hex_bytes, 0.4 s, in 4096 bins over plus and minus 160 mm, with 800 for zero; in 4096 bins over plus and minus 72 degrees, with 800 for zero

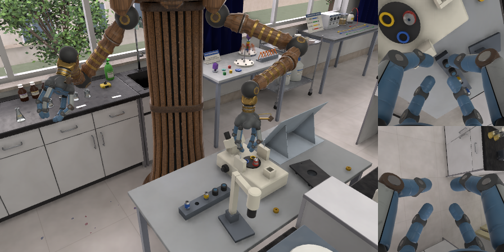R -592 604 1086, -19 71 -68, -98 -10 16, 50, tips 0 -35 179, 35 0 179, 0 35 179, -35 0 179. L 262 832 1161, -2 97 -23, 73 -14 -67, 40, tips 0 30 179, 30 0 178, 0 -30 179, -30 0 179. Base. Camera 1073, -1 52 85, 100 2 0

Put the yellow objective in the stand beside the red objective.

800800800800800800BE880080080080080080080080080080080080049E6CF9C37DA765398CAE800800800800800800800800800800800800800800800
